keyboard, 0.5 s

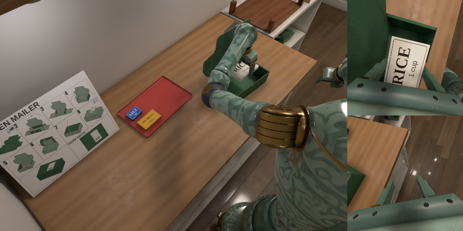R 660 847 795, 9 86 51, 98 1 -19, 60. L 313 859 893, 15 98 13, 66 0 -75, 90. Base. Camera 989, 0 81 59, 100 0 0

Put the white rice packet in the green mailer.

L> d1 w3 x10
